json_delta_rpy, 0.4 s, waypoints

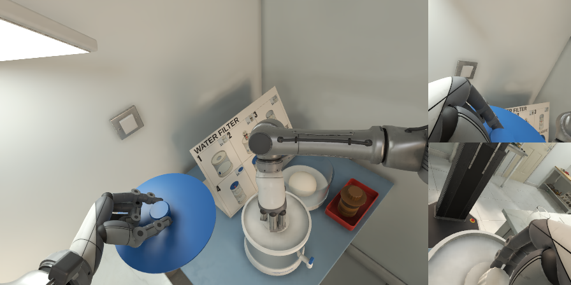R 614 -191 206, 0 0 -100, -77 63 0, 32, tips 15 26 134, 26 75 135, 7 75 135, -11 43 69. L 639 60 492, -7 -81 -59, -100 8 0, 14, tips 15 -30 133, 16 -72 135, 7 -49 68, -11 -46 60. Base. Camera 379 54 889, 61 -28 -74, -55 -83 -14

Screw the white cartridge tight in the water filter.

{"right": {"position": {"x": -1.4, "y": -1.8, "z": -2.1}, "rotation": {"roll": -0.2, "pitch": -0.3, "yaw": -48.2}, "grip": 0.16, "thumb": {"thumb_x": 3.0, "thumb_y": 36.2, "thumb_z": -14.0}, "index": {"index_x": -2.2, "index_y": -18.1, "index_z": -6.0}, "middle": {"middle_x": -0.8, "middle_y": -17.2, "middle_z": -7.1}, "ring": {"ring_x": 0.0, "ring_y": 0.0, "ring_z": -4.0}}, "left": {"position": {"x": -0.8, "y": -0.8, "z": 0.7}, "grip": 0.01, "thumb": {"thumb_x": 5.0, "thumb_y": -36.0, "thumb_z": -15.0}, "index": {"index_x": 6.5, "index_y": 33.2, "index_z": -13.8}, "middle": {"middle_x": 0.0, "middle_y": 0.5, "middle_z": 0.4}, "ring": {"ring_x": 0.0, "ring_y": 0.3, "ring_z": 0.4}}}
